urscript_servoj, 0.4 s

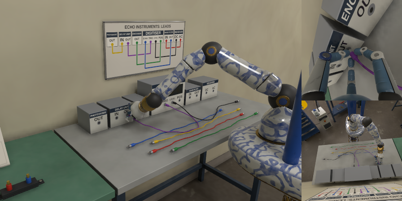R joints -21 57 21 86 68 -43 124, 697 294 915, 81 -5 -58, -58 2 -81, 16, tips 0 -14 143, 16 6 145, -16 7 145. Torso joints 567. Base. Camera -330 1025 1435, 72 -61 -33, -64 -77 2
servoj([-0.3685, 1.0026, 0.3685, 1.4936, 1.1853, -0.7515, 2.1650])
rq_move(226)
set_thumb([0.000, -0.014, 0.143])
set_index([0.016, 0.006, 0.145])
set_middle([-0.016, 0.007, 0.145])
set_torso([0.567])
set_base([0.000, 0.000, 0.0000])

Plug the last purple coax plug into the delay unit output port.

servoj([-0.3738, 0.9916, 0.3383, 1.5415, 1.0903, -0.7236, 2.2422])
rq_move(211)
set_thumb([0.000, -0.019, 0.147])
set_index([0.018, 0.010, 0.146])
set_middle([-0.018, 0.010, 0.147])
set_base([0.000, 0.000, 0.0001])
